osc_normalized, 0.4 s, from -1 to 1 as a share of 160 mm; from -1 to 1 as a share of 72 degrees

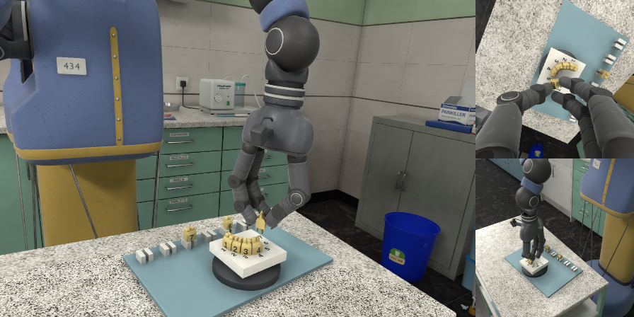R 700 191 971, -4 -5 -100, -87 -50 6, 2, tips 0 -14 176, 15 16 179, -15 4 175. Base. Camera 1118 -103 1201, -84 48 -27, 48 88 6

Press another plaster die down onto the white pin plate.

[-0.003, 0.005, -0.020, 0.000, 0.000, 0.000, 1.00, 0.000, 0.000, 0.000, 0.000, 0.000, 0.000, 0.000, 0.000, 0.000, 0.000, 0.000, 0.000]
